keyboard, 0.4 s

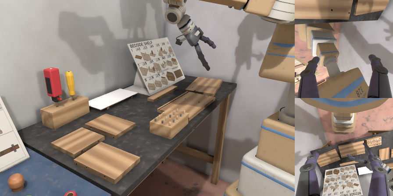R 370 -25 975, 0 100 0, -78 0 -63, 126, tips 0 -74 146, 0 74 147. L 264 176 958, 67 73 13, 34 -46 82, 126, tips 0 75 146, 0 -74 147. Base. Camera 430, 0 36 93, 100 0 0

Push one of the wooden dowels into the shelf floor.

L> a63 r6 s14 i1 e9 j20
